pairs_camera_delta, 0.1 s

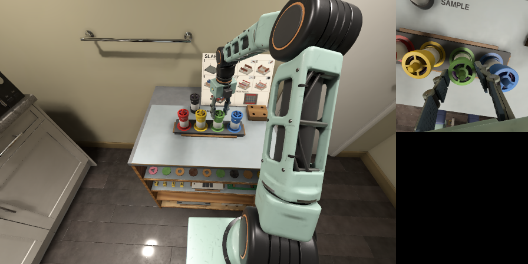R 105 -96 793, 0 63 78, 92 -30 25, 55. Base. Camera 687, 0 -64 -77

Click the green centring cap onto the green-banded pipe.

position x=+0 y=+14 z=+13 rotation rx=-0.7 ry=+0.0 rz=-0.2 grip=-11 | base forward=+0 left=+0 turn_left=+0.0
